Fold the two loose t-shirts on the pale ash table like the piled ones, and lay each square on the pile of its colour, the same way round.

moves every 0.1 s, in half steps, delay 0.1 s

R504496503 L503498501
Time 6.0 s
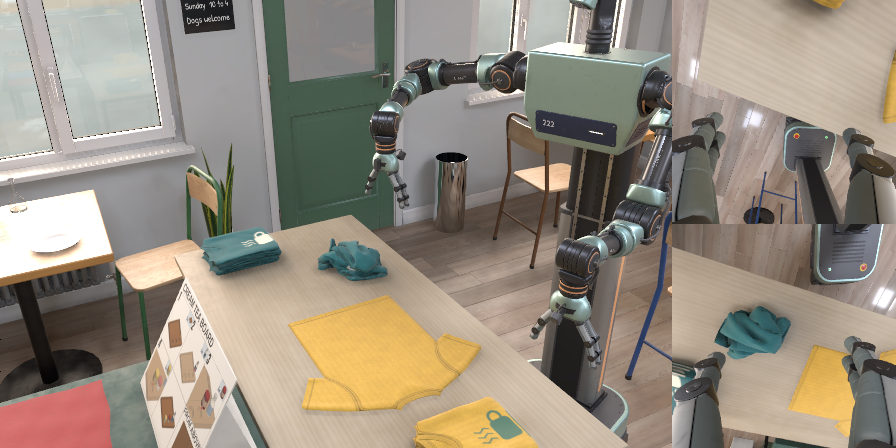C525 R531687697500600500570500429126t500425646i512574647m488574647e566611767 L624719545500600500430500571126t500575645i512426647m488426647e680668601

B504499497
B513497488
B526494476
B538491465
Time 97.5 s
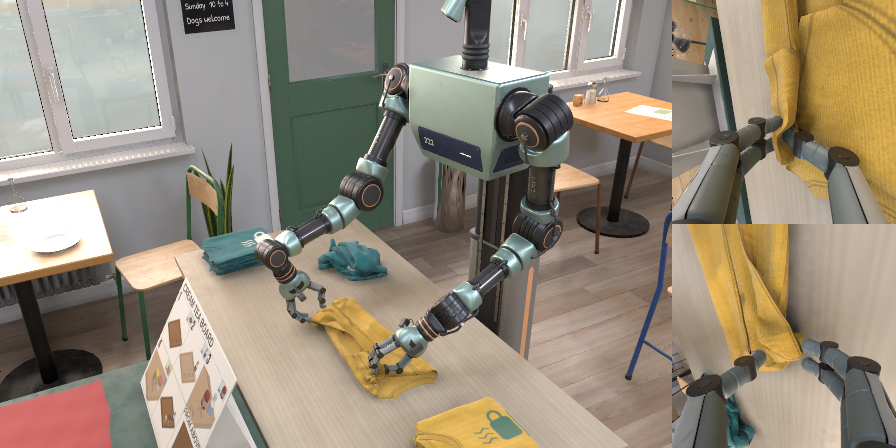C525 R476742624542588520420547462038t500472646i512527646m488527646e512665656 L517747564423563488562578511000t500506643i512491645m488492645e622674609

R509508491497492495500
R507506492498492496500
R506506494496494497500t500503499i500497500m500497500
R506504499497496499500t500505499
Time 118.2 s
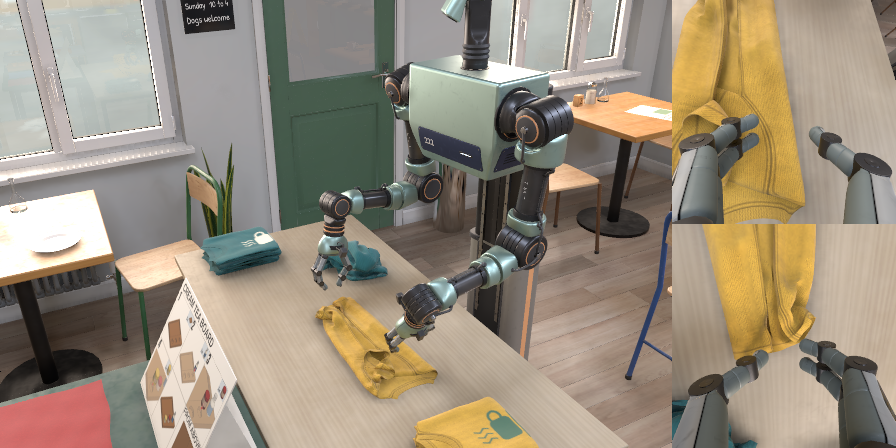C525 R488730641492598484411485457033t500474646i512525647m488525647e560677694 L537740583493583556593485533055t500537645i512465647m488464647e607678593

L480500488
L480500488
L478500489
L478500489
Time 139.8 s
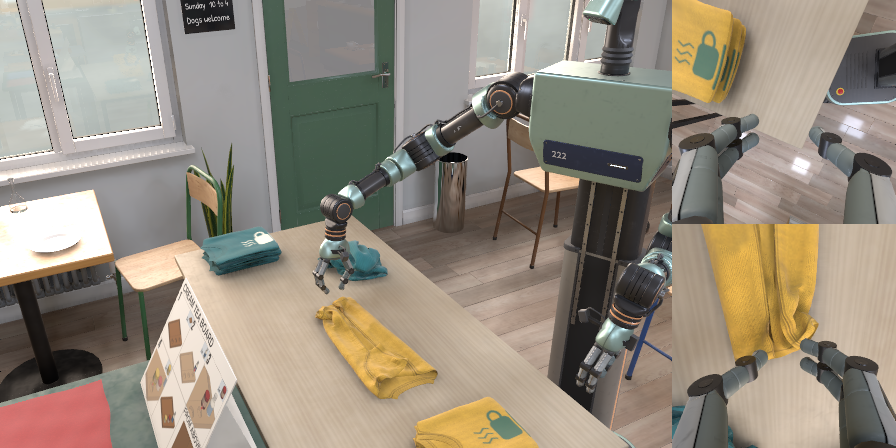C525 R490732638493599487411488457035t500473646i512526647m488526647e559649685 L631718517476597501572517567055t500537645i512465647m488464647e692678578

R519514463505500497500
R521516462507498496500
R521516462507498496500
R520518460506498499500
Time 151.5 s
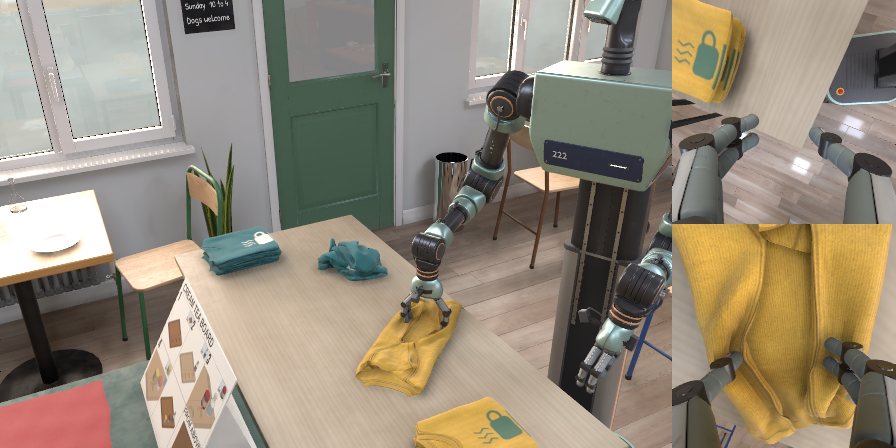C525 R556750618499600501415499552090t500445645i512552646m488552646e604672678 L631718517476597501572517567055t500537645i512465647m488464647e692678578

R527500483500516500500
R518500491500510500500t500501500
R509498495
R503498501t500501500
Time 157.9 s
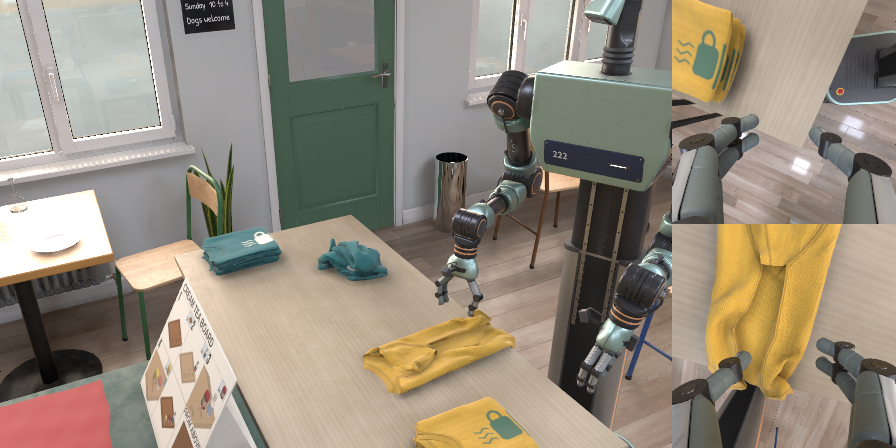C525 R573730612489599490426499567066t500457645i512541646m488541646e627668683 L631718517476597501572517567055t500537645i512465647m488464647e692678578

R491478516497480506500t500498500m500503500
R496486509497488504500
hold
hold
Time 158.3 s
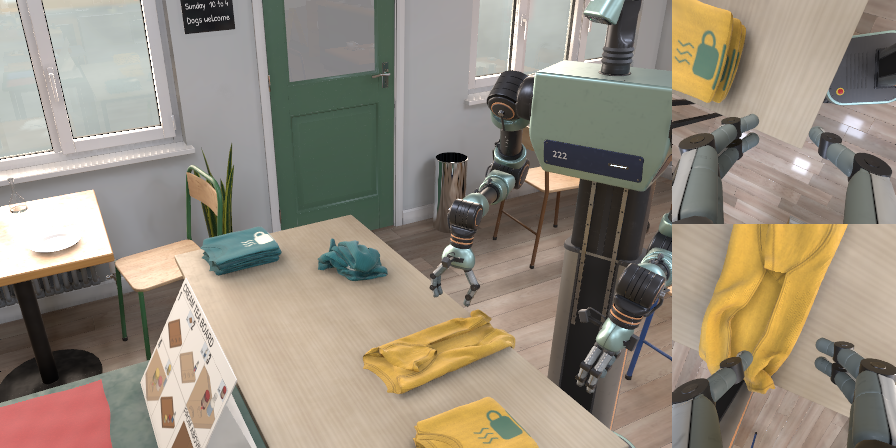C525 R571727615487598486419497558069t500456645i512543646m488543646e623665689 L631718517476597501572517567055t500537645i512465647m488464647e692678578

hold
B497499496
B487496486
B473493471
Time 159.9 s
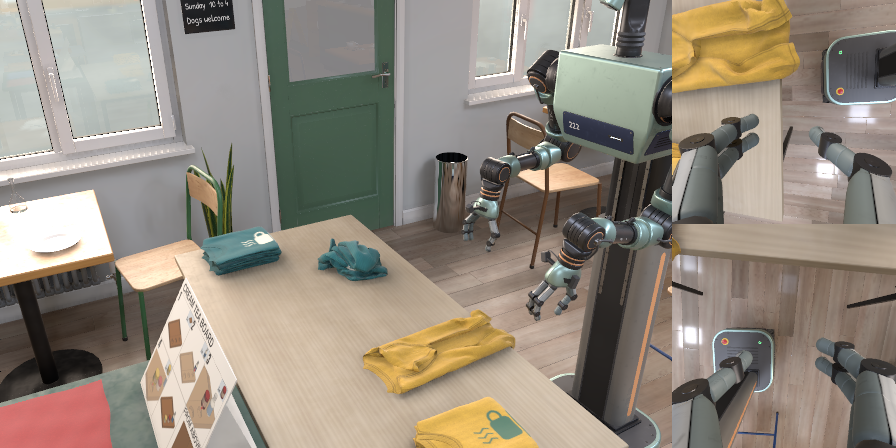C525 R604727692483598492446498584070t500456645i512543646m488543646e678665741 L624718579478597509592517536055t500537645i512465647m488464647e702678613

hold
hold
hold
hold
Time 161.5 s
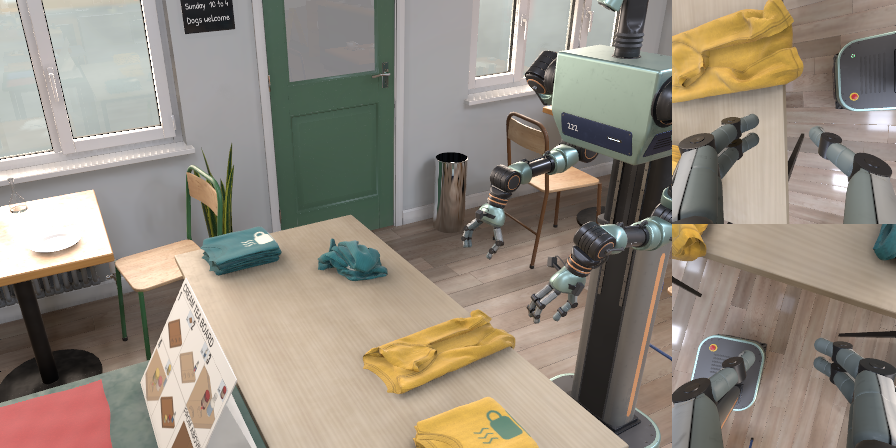C525 R604730684466593484429486569064t500460645i512540646m488540646e693662730 L625723582463593510589532533055t500537645i512465647m488464647e716677617

R505510475498476522500t500501500i500499500 L510518515499504519500
R504510473497474524500t500501500m500499500 L510518515499504519500
R504512473497474524500t500500499i500499500 L510520515499504519500
R503514471497472524500t500504500i500497500m500497500 L508520516499504519500
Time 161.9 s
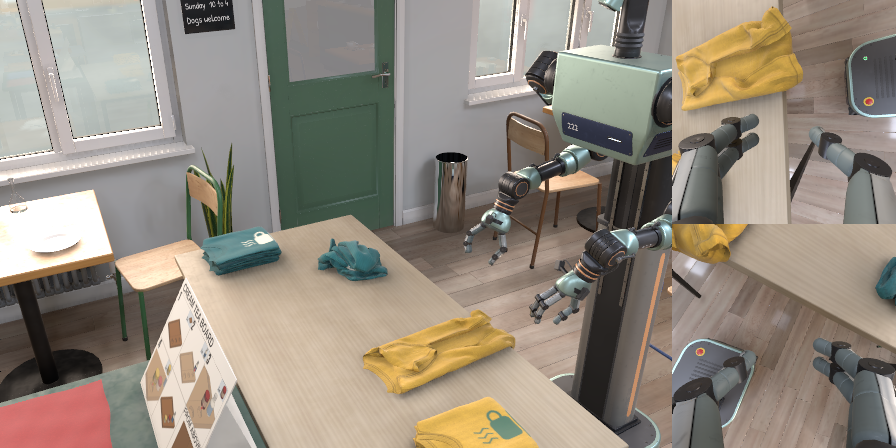C525 R604732678455586476421475556062t500460646i512539646m488540646e699658725 L627727585452587511585543530055t500537645i512465647m488464647e725674619

R503514471497472524500t500501500i500498500 L509520518500504521500
R504514473495472525500t500504500i500497500m500497500 L508522519500506521500
R503514471495470525500t500501500 L507522517500506521500
R500514470496470527500t500504500i500498500m500498500 L504522516498506522500
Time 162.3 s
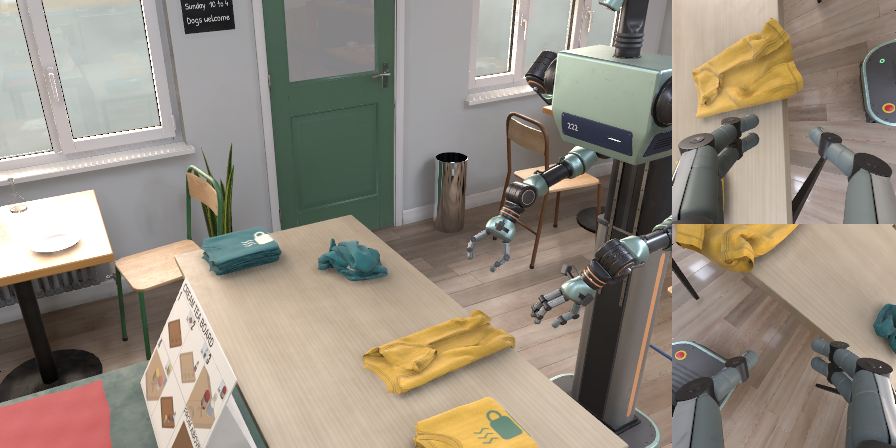C525 R605735672447577464417461540057t500463645i512537646m488537646e701657724 L628731589440579512579555527055t500537645i512464647m488464647e732672620

R498514471498472526500t500499500i500499500m500499500 L504522516500504521500
R499512478498476522500t500499500 L503518514500504518500
R500510482498480517500 L503514510500502513500
R501508486499482514500 L500512509499502512500
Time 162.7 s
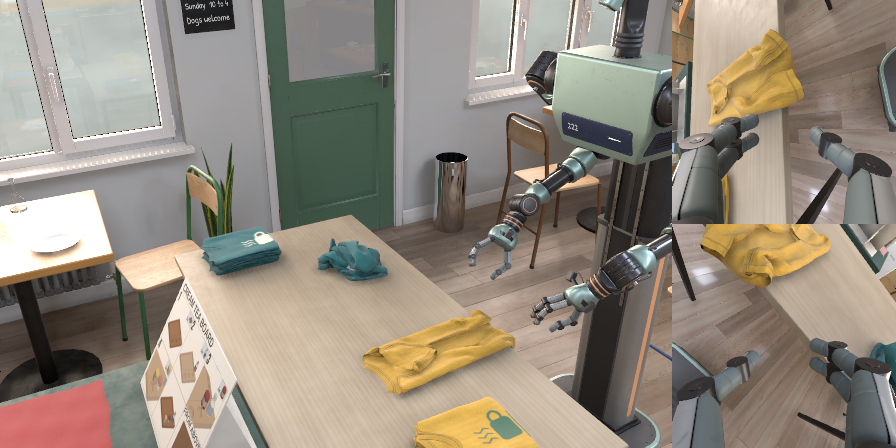C525 R604737666442567453418448526056t500463645i512536646m488536647e699659725 L629735592431571514571566524055t500537645i512464647m488464647e736670620

R500508487498484513500 L500512509498502510500
R500508487498484513500 L500510509498504510500
R499508485499484514500 L502512508501504511500
R499508485499484514500 L499512507501502511500
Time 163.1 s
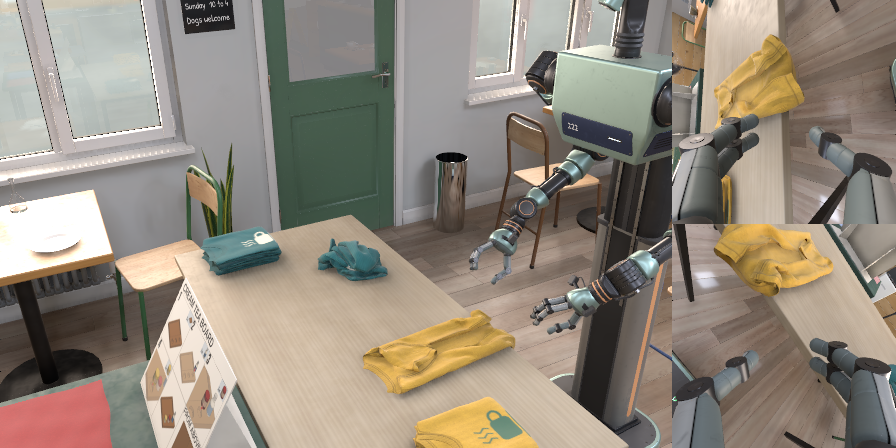C525 R604739663442561445421441518056t500463645i512536646m488536647e697660726 L629737594426565515567571523055t500537645i512464647m488464647e737670620

R501508484499484514500 L499514507499502512500
R500510482498480517500 L498514510499504514500
R499512480497476520500 L499516512499504516500
R499514478498474522500 L498518513499504516500
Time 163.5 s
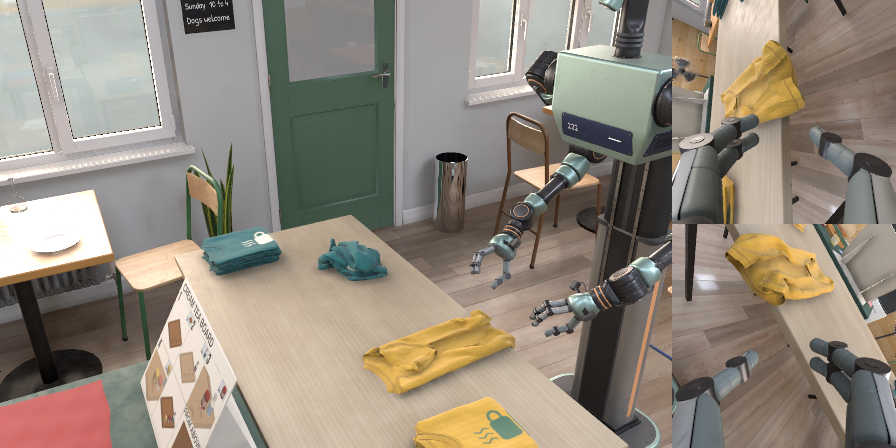C525 R604741660443553437427432509056t500463645i512536646m488536647e693663726 L629740596420558517560577521055t500537645i512464647m488464647e737670619

R498516474497474524500 L498522513499504519500
R498516474498472526500 L496524514499504519500
R497514477498472526500 L495522512499504519500
R497514477497474524500 L496520514500506518500
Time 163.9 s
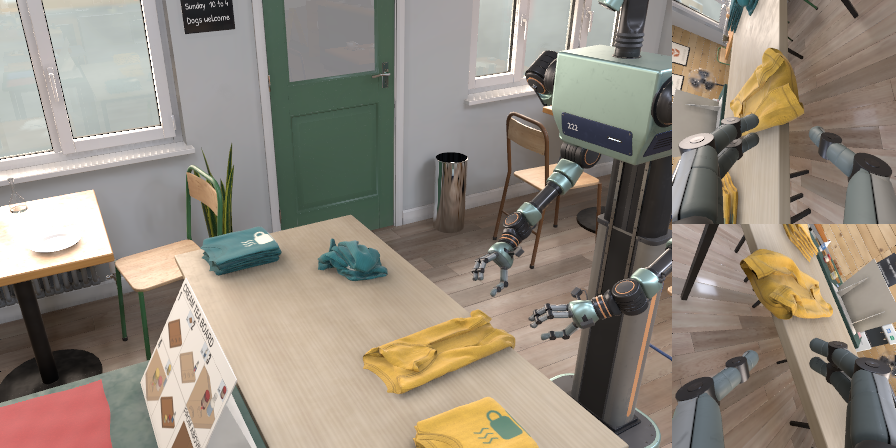C525 R604744654448543426439421497056t500463645i512536646m488536647e686667726 L628745598414548518551584519055t500537645i512464647m488464647e735672618

R497514477496476522500 L497520511499506516500
R498514479498476522500 L496518509499504516500
R497514481500476521500 L496518509499502516500
R498512483499478519500 L494516510499502514500
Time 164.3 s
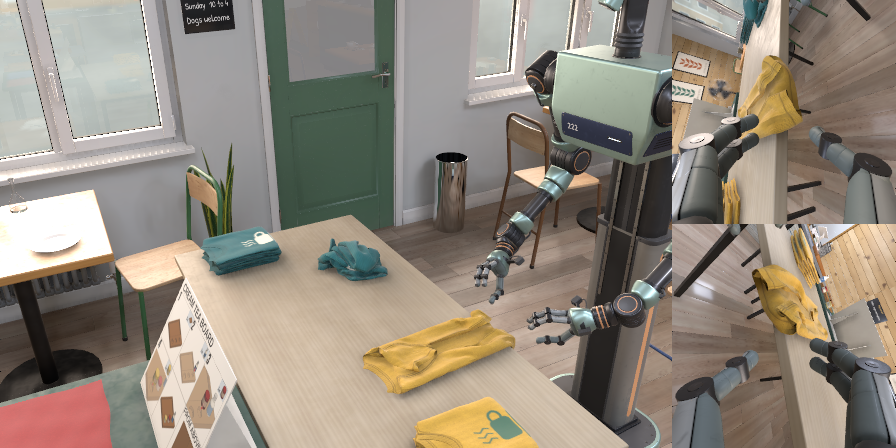C525 R604747650455534418452413490056t500463645i512536646m488536647e680671724 L627748600410538521542589518055t500537645i512464647m488464647e732673616

R498510483498480517500 L496514509498504513500
R498510483499482514500 L496512509499504512500
R499510485499484514500 L497512508499504512500
R501506488498490510500 L498508505
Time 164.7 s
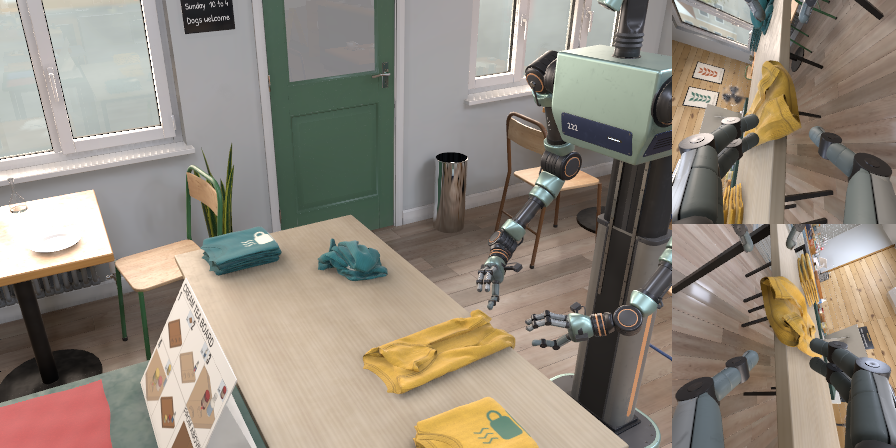C525 R603749646464528411467407485056t500463645i512536646m488536647e670674722 L626752602407528523532593516055t500537645i512464647m488464647e725675613

L501504502499500503500
hold
hold
R500500500t500499500i500501500m500501500 L500498500t500501500
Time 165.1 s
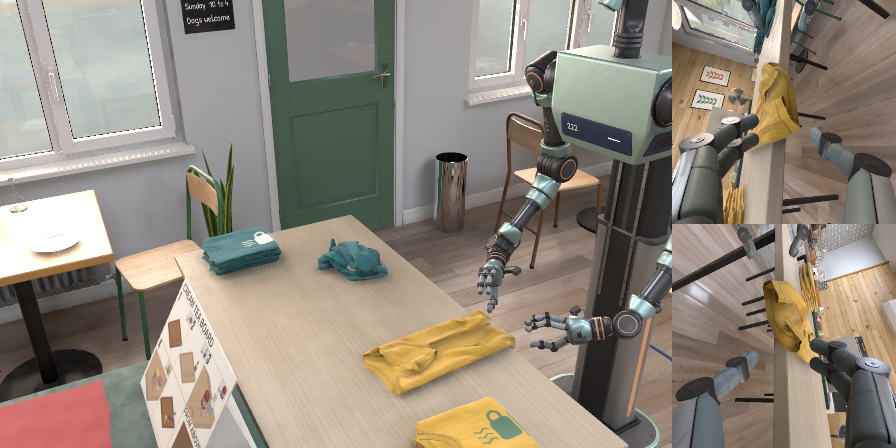C525 R603750645466526410470406484056t500463645i512536646m488536647e669675721 L626753603406526523530594516055t500537645i512465647m488464647e725676613

R495502496t500493500i500507500m500507500 L492504497t500504500i500496500m500497500
R489506488 L485508492
R483508482 L477510490
R482508478 L474512489t500501500
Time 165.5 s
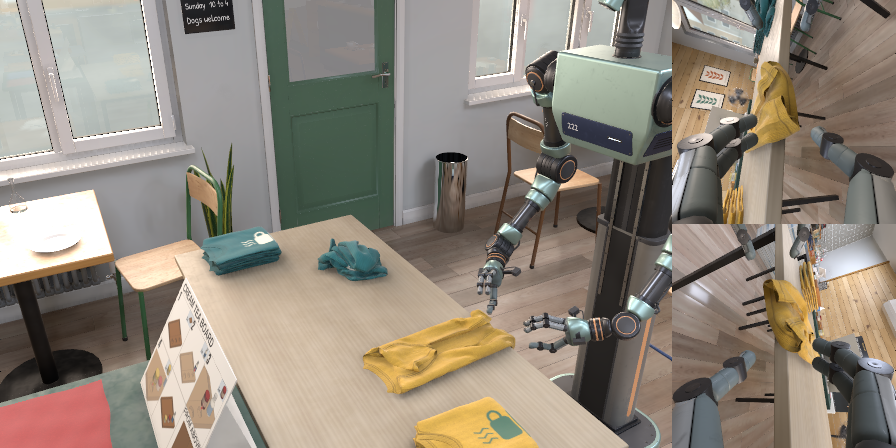C525 R602751643466526410470406485067t500457645i512541647m488542647e667676719 L624754602406526523530594516061t500540645i512462647m488462647e721677611

R482510475 L469514489
R482510474 L470514491m500499500
R479510473 L467512493
R481508472 L466510495
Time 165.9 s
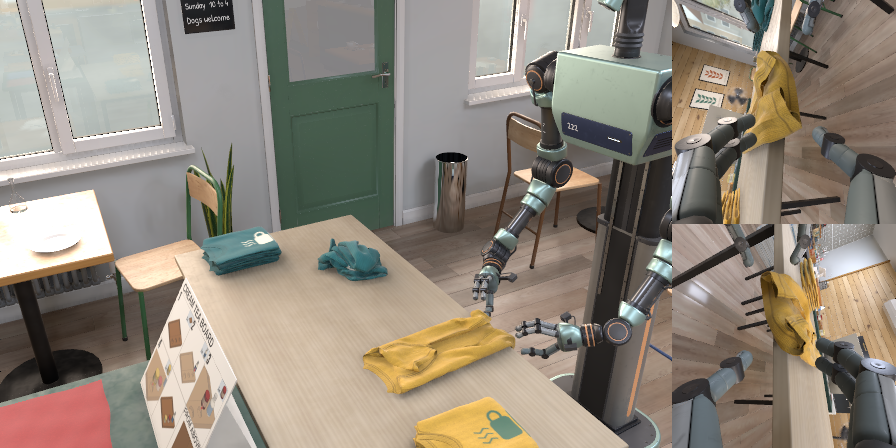C525 R598753638466526410470406485069t500456645i512543646m488543646e662677714 L617757600406526523530594516062t500540645i512461647m488462647e713678608

R481506469 L465508498
R484504470 L468504503
R487502471 L468500508
R490500472 L471498509
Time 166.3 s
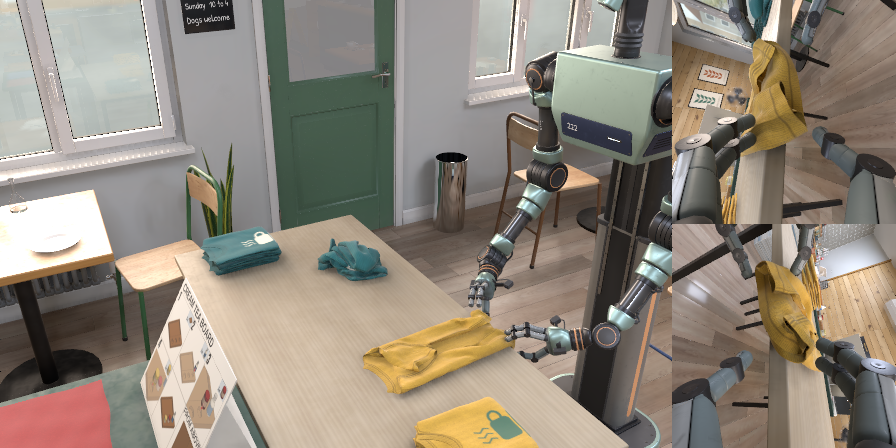C525 R594754631466526410470406485069t500456645i512543646m488543646e657678709 L610758600406526523530594516062t500540645i512461647m488461647e706678607

R491498475 L475498509
R493500479t500501500i500499500m500499500 L480498509
R494510489t500505500i500497500m500497500 L489498506
R496520497t500504500 Lt500499500i500501500m500501500
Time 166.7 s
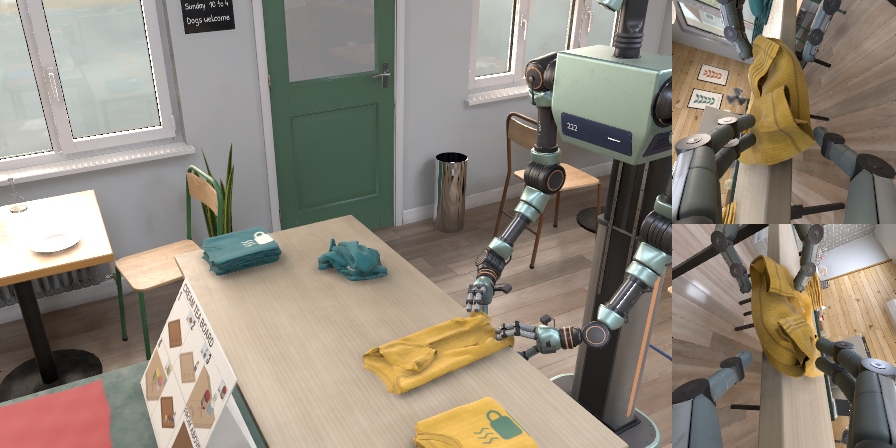C525 R592755626466526410470406485069t500457645i512542646m488543646e654678705 L605758601406526523530594516062t500540645i512461647m488461647e702678607

R498522501t500505500i500496500m500496500 Lt500495500i500503500m500503500
R500518500t500512498i500490499m500490499 Lt500491499i500507499m500507499
R503510501t500501500i500499500m500499500 L503496501t500484497i500513498m500513498
R506502503t500508499i500493499m500493499 Lt500478494i500518496m500518496
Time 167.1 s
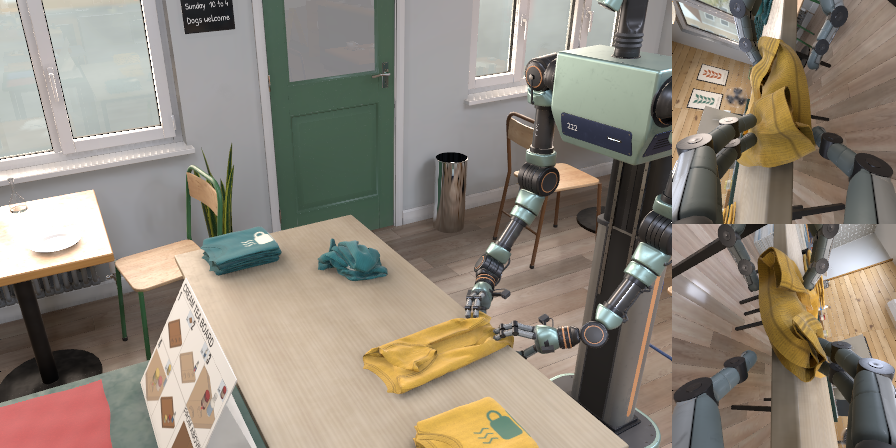C525 R591759626466526410470406485054t500466645i512536646m488536646e649678703 L605758602406526523530594516052t500534645i512465646m488465646e702678607

R509496504t500499501i500498501m500498501 L504494503t500483496i500515497m500515497
R509494504t500505500i500496500m500496500 L506494503t500492499i500508499m500510499
R509494504t500500501 Lt500498501i500501501m500506500
R509494504t500504500i500497500m500497500 L503496501t500506503i500496502m500501501
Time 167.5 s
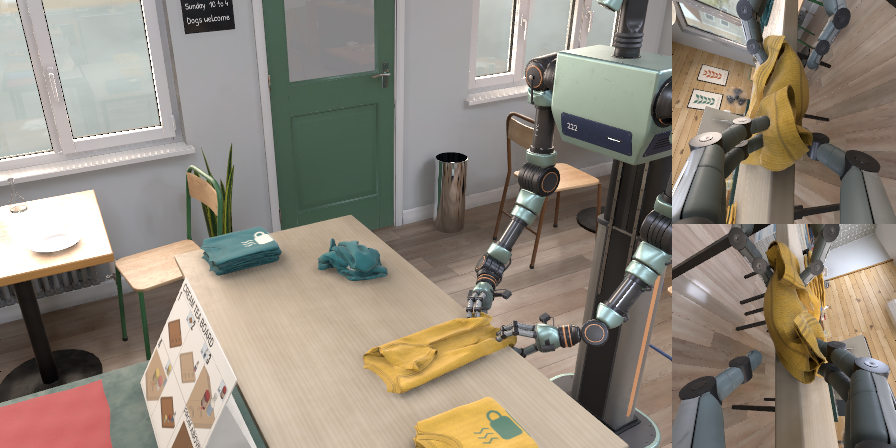C525 R592759627466526410470406484049t500468645i512534647m488534647e651679704 L605757602406526523530594516024t500518642i512479644m488475645e704678608

R508494503t500512497i500490498m500490498 L504496503t500510503i500493502m500498501
R508492503t500504500i500495500m500495500 L504496503t500508503i500496502m500500501
R508492503i500496500m500496500 L505496502
R506494503t500500501 L505496502t500498501i500503501m500504501
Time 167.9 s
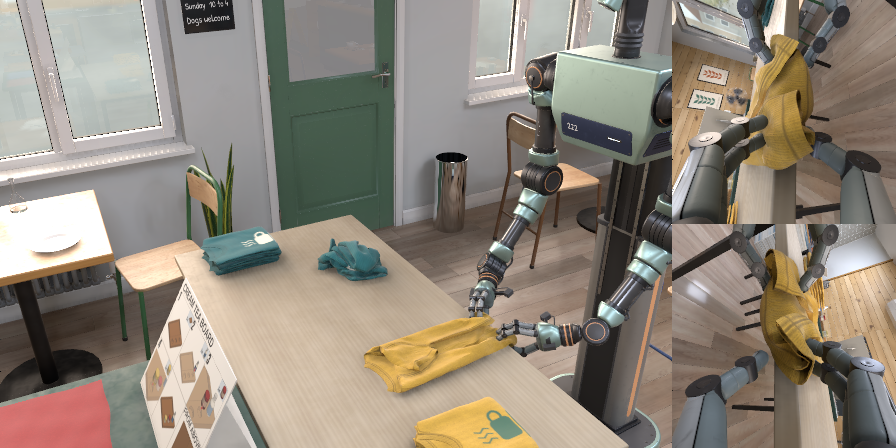C525 R594758627466526410470406484036t500475644i512528646m488528646e654678705 L606757602406526523530594516036t500527645i512474646m488473647e705678608

R504492503t500509498i500493499m500493499 L506496503t500495499i500504499m500504499
R504494503t500502500i500496500m500496500 L504496503t500486496i500511497m500511497
R504496503t500503500 Lt500480493i500515495m500516495
R503498501t500507498i500494499m500494499 L503498501t500487496i500510497m500511497
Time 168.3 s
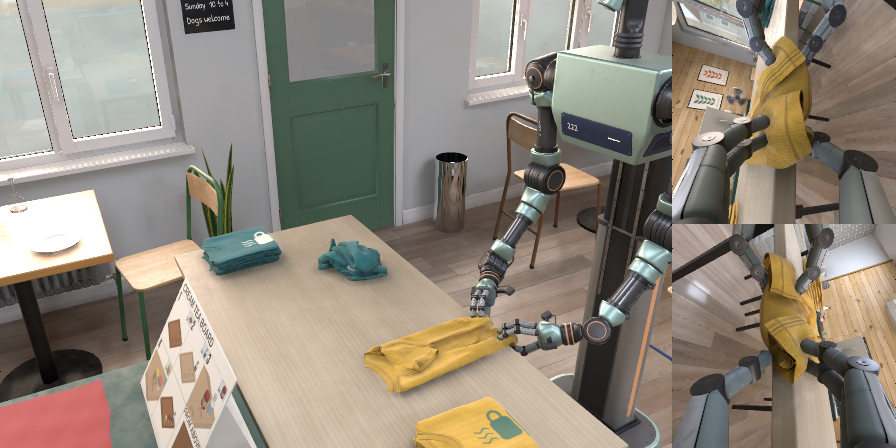C525 R594757628466526410470406484029t500478644i512524646m488524646e656678706 L606756603406526523530594516022t500519644i512480645m488478646e706678609

Rt500511497i500491498m500491498 Lt500496500i500504500m500507499
Rt500508498i500493499m500493499 Lt500503502i500500501
Rt500502500i500497500m500497500 Lt500505503i500499502m500504500
Rt500499501
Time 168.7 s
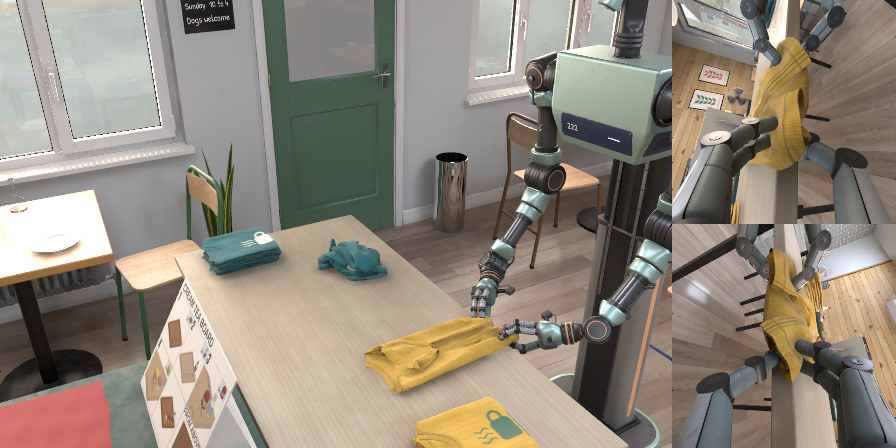C525 R595756628466526410470406485015t500487642i512519645m488519645e656678706 L607756603406526523530594516011t500512642i512486644m488481646e707678609

Rt500498502m500499500 Lt500504502i500498501m500503500
Rt500497501i500500501m500499500
Rt500497501
Rt500498501 Lt500502501i500499501m500503500
Rm500500501 Li500499501
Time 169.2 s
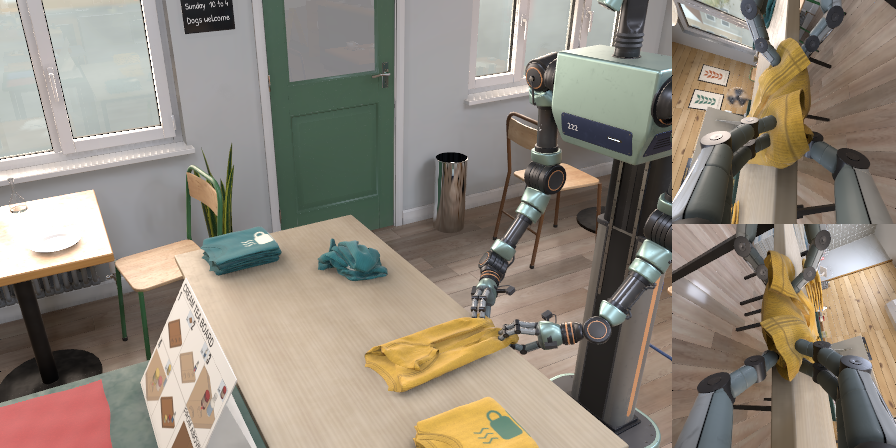C525 R595757628466526410470406484020t500483645i512520647m488520646e656678706 L607756603406526523530594516018t500517645i512483646m488479647e707678609

Rt500499501i500500499
R503498501t500498501i500501500 L504500503t500502500i500499500m500502499
R503496501i500499500 L506500503m500503499
R503494501i500498500m500497499 L506498503i500499500
R503492501t500501500i500496500m500495499 L506498503t500498500i500502500m500506499
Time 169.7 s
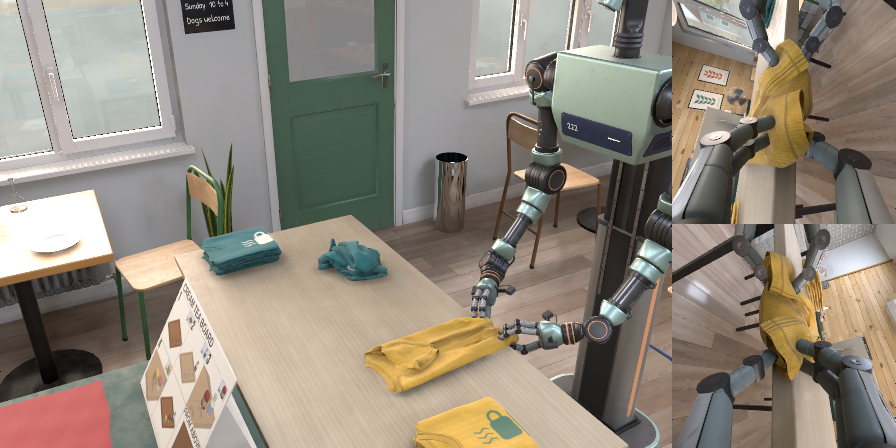C525 R595756628466526410470406484022t500481645i512520647m488520647e657678706 L607756603406526523530594516021t500519645i512483646m488479647e707678610

R504492503t500504499i500497499m500496499 L506498503t500494498i500505499m500507498
R505494502t500512495i500492497m500491497 L506498503t500487495i500510496m500512496
R504494503t500520491i500486495m500486495 L508498503t500480491i500516494m500519493
R503494501t500522490i500484494m500483494 L508500503t500481491i500516493m500520492
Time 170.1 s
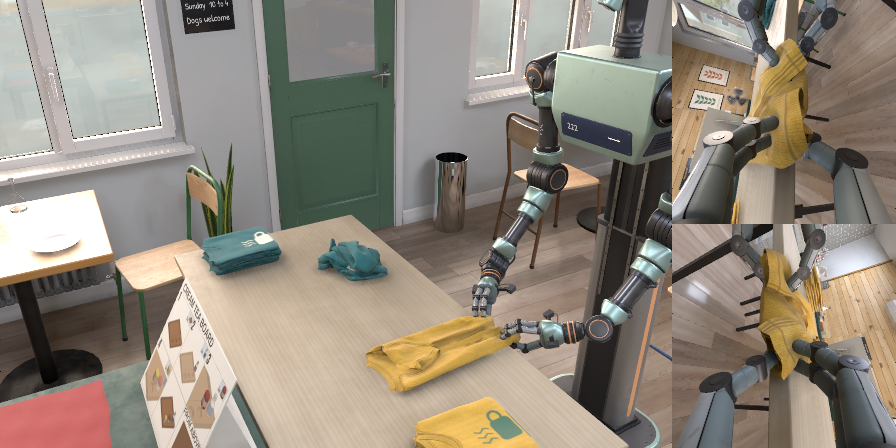C525 R595755628466526410470406484005t500491642i512513644m488513645e658678707 L608755603406526523530594516004t500508641i512490644m488483646e709678610

R504494503i500486495 L508502503m500519493
R505496502m500486495 L509504504t500488494i500513495
R503494501i500486494m500486494 L509504504t500488494m500518493
R502494499t500515492i500485494m500485494 L509506504m500518493
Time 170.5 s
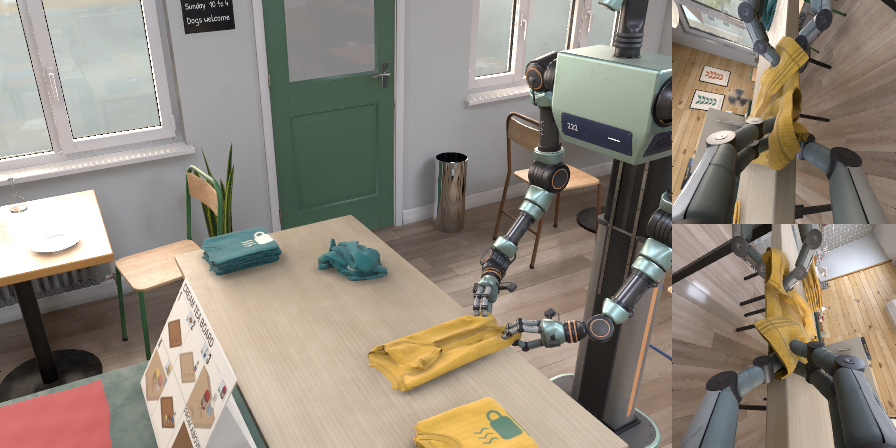C525 R596754628466526410470406484001t500494642i512513645m488511645e659678708 L609755604406526523530594516000t500505641i512490644m488485646e709678611

R502494499 L505508502i500514494
L501508502t500488493m500517493
L500508500
Ri500485494
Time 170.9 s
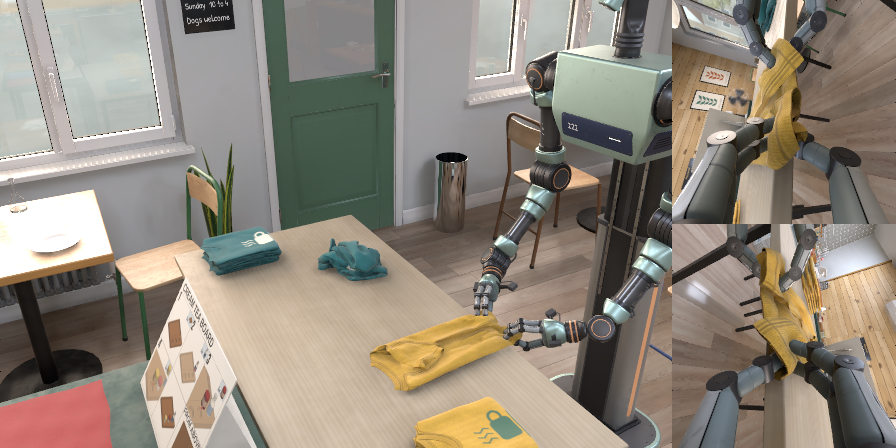C525 R596753628466526410470406484001t500493642i512512645m488510645e660678708 L610755604406525523529594516000t500505641i512491644m488486645e709678611

hold
Rt500516492 Lm500518493
hold
Rm500486494
Rt500516491i500484493
Rm500485493
hold
R497500499
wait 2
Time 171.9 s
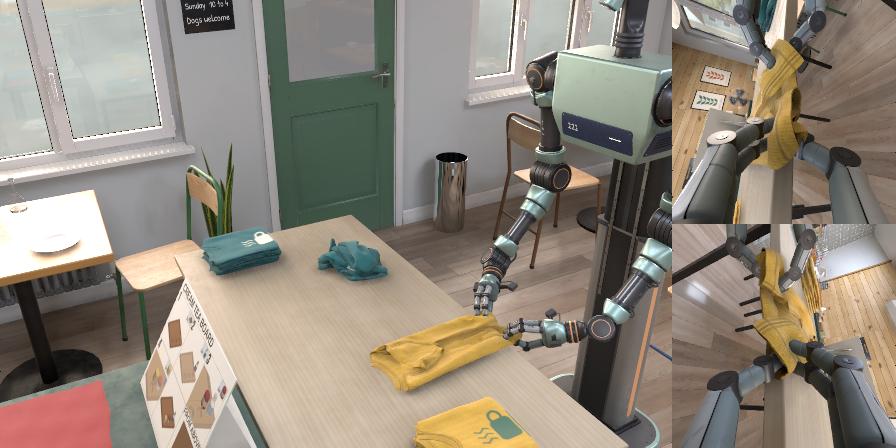C525 R596753628466526410470406484001t500494642i512513645m488511645e660678708 L610755604406525523529594516000t500505641i512491644m488485645e709678611

hold
hold
R500490500502498499500 L503498501
R499482503503498496500 L502488499503500496500
R500474504 L502478499503500496500t500487493
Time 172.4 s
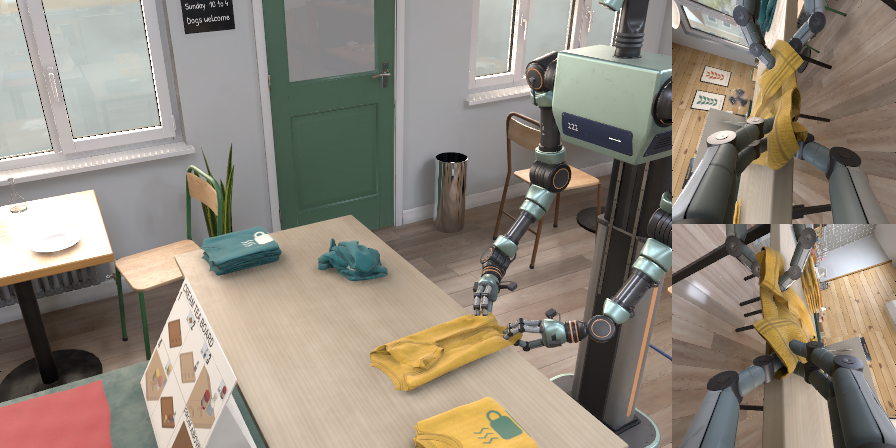C525 R596752628467527410469406484001t500494642i512512645m488511645e662678709 L610755605406526523530594516000t500505641i512491644m488487645e711678612

R500470504501500497500 L502470499503500496500i500515494
R499466503502502495500 L502464499502500495500
R496464502504502491500 L501460497503500494500
R495462498506500490500 L495458496505500493500
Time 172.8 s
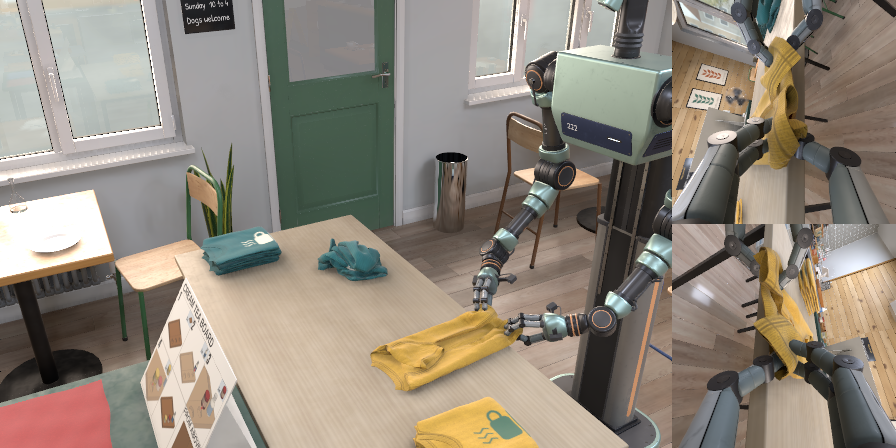C525 R596746629467529410466408482001t500494642i512512645m488510645e667676712 L610749604407529523533593517000t500505641i512491645m488489645e717677615

R491460496507500487500 L493458495508500489500t500486493
R487458493507500487500 L490456494509500486500m500515494
R486460491506500486500 L488456490508500485500
R484460491506500486500 L485458490508500485500i500516493
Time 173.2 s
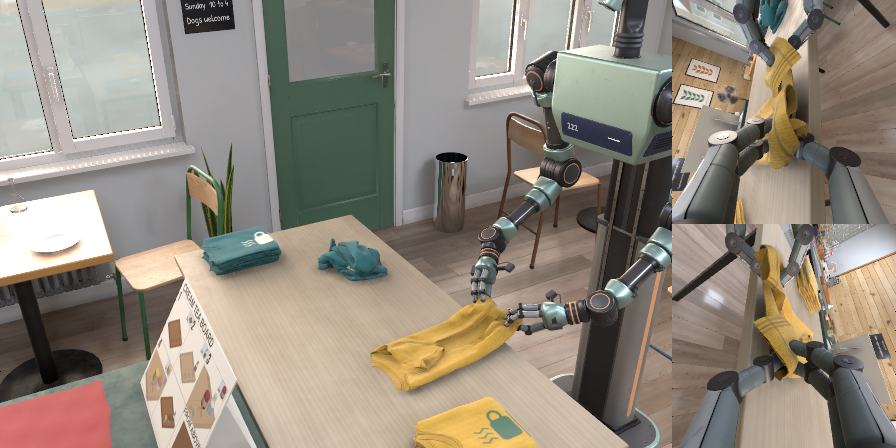C525 R593738628470537412458412477001t500494642i512512645m488510645e670676712 L608740603410535525541589522000t500505641i512491645m488489645e720676618

R481462490508500485500m500486494 L483460489509500486500t500485492
R480464488508500485500t500517491 L480460488509500486500m500515493
R479468486508500485500 L479464486508500485500
R478470489509500486500i500484493 L477468487508500485500
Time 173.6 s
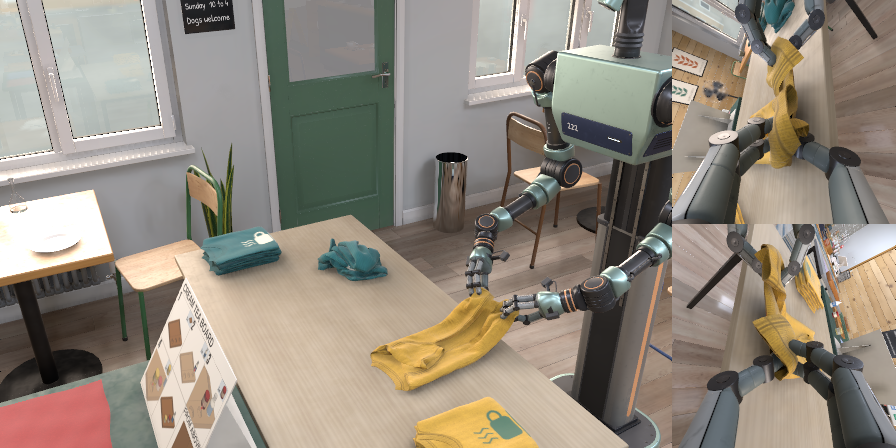C525 R590731626475544414449418473000t500494642i512512645m488509645e669676711 L604732601414543527550583526000t500505642i512491645m488490645e719676619

R478472489509500486500m500486494 L479470486508500485500
R479474491507500487500 L479472486509500486500
R482478491505500488500i500484493 L482476487507500487500
R485480492504500491500 L485480490506500490500
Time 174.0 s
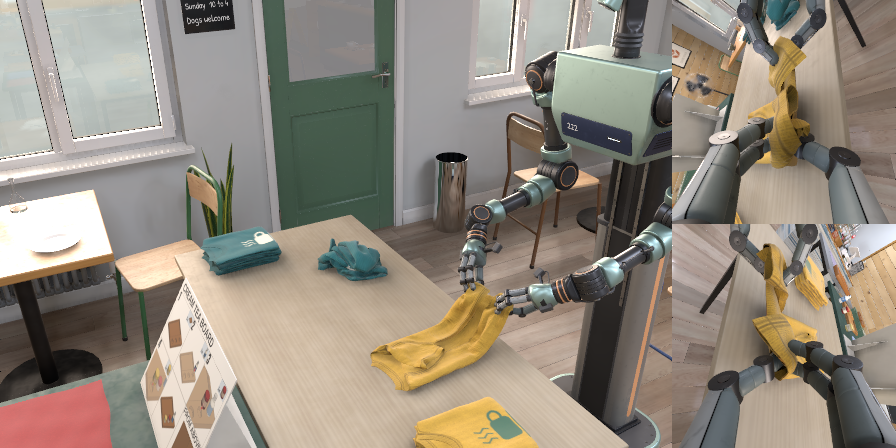C525 R585726623479551417441425469000t500494643i512512645m488509645e664677708 L600727598419551530558575531000t500505642i512491645m488490645e714677617

R487484493504500491500 L489482492504500491500
R494488497 L494488497503500494500
Ri500484493
L503498501
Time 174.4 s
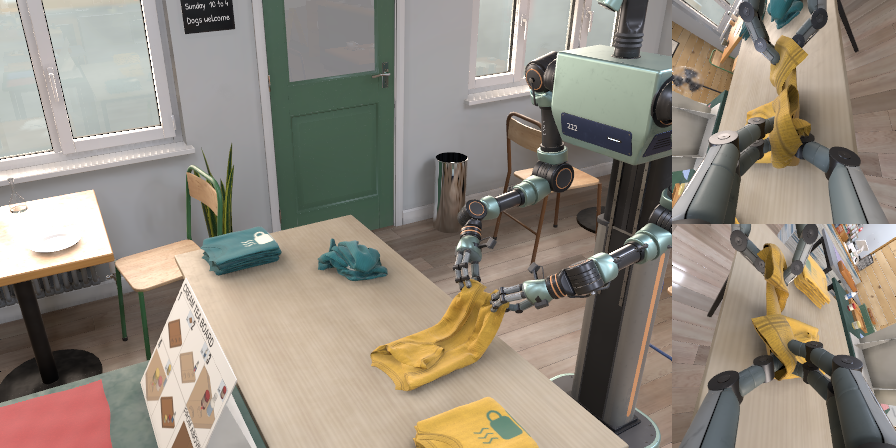C525 R583724622482554418437429467000t500494643i512512645m488509645e662678707 L597724596422554531562571533000t500505642i512491645m488490645e712677615

hold
Rt500518490
hold
hold
hold
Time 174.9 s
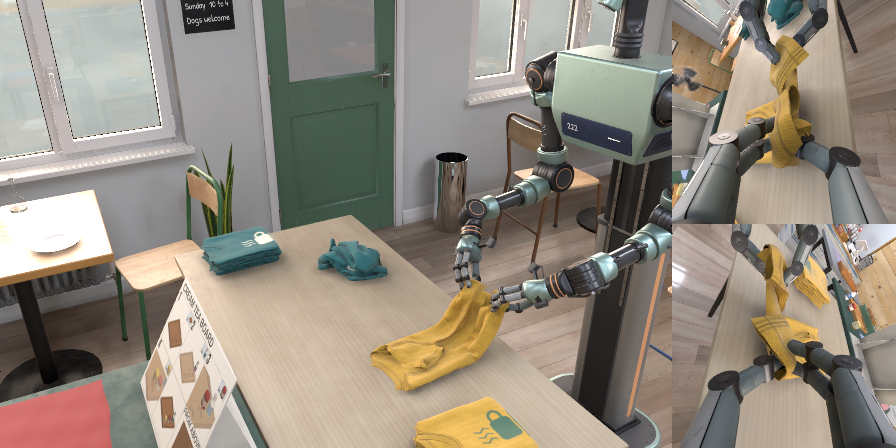C525 R583724622482554418437429467000t500494643i512511645m488509645e662678707 L597724596422554532563571533000t500505642i512491645m488490645e711677615

hold
B503500500
B513500500
B528500500
B543500499
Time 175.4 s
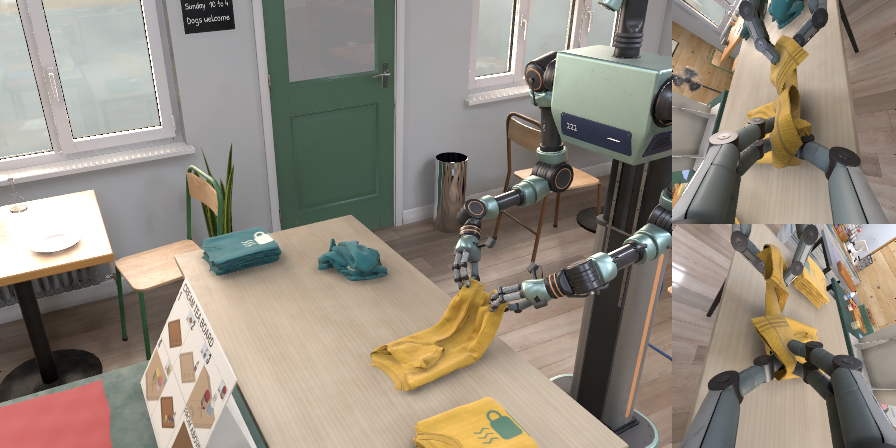C525 R580723620482554418438429467000t500494643i512511645m488509645e658678704 L594723595422554531562571533000t500505642i512491645m488490645e707677613

B554500499
R491504496 B561499499
B562499499
R504498503 B560500499
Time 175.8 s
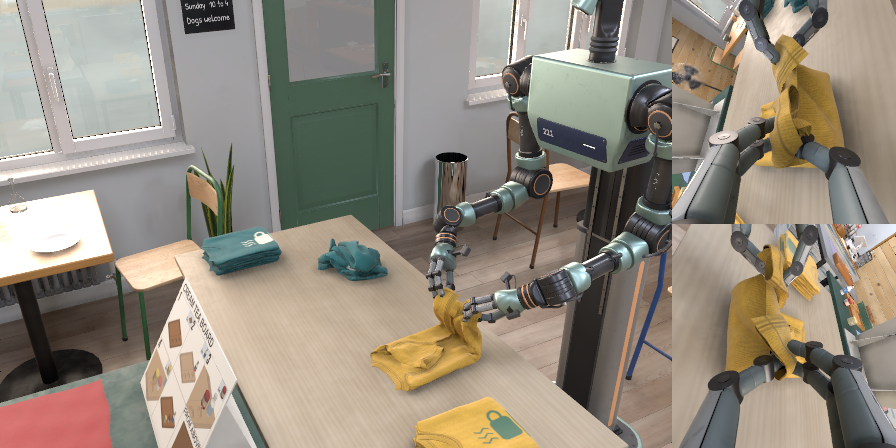C525 R557724608482554418437429467000t500494643i512511645m488509645e637678693 L571725583422554532563570533000t500505642i512491645m488490645e685677602

B551500499
B542500500
B528500500
B513500500
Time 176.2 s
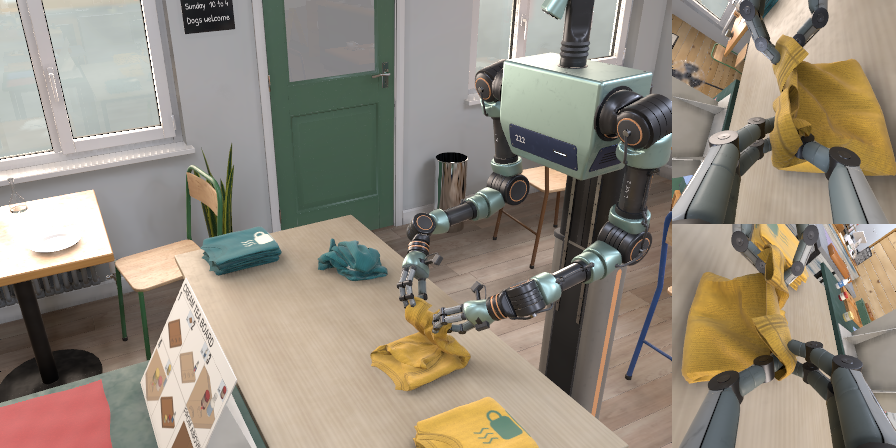C525 R540724600482554418437429467000t500494643i512511645m488509645e621677685 L555725574422554532563570533000t500505642i512491645m488490645e670677593

hold
hold
hold
hold
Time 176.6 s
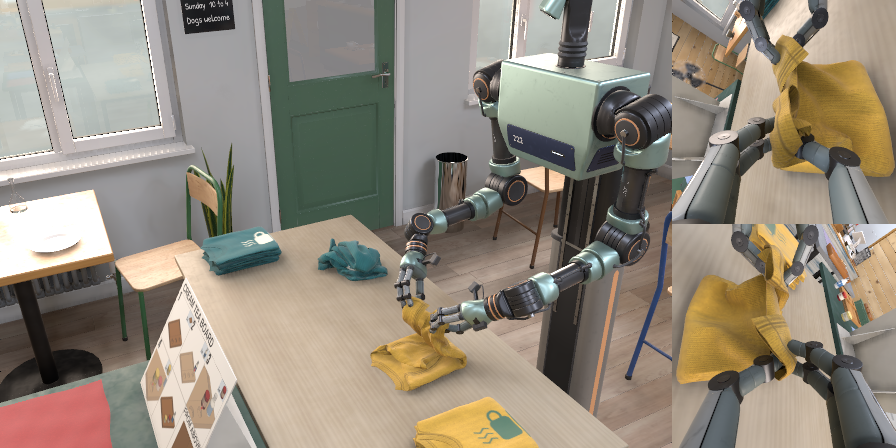C525 R541723601482554418438429467000t500494643i512511645m488509645e621677685 L556724575422554532562571533000t500505642i512491645m488490645e669677593

hold
L496500497
hold
hold
